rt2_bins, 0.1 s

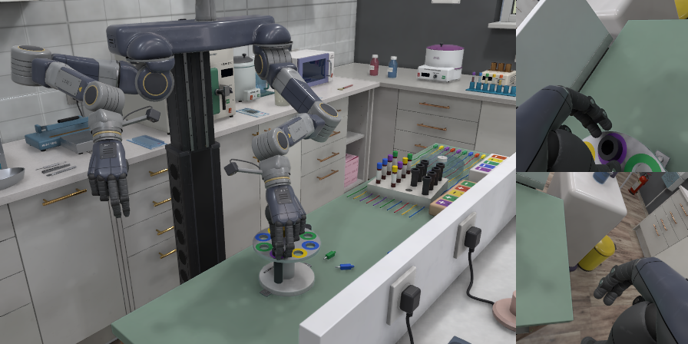R 379 -440 245, 0 0 -100, 92 -39 0, 45, tips 15 17 124, 24 77 125, 7 77 126, -10 40 66, -21 39 60. L 571 -165 125, 0 -3 -100, -94 34 -1, 34, tips 14 -22 124, 24 -72 126, 7 -71 125, -10 -40 65, -22 -40 58. Base. Camera 1278 -729 677, -75 54 -38, 59 80 -2

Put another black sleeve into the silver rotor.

0 128 128 128 128 128 128 134 128 128 128 128 128 128 128 128 128 128 128 128 128 128 128 128 128 134 128 128 128 163 128 128 128 128 128 128 128 128 128 128 128 128 128 128 129 128 128 128
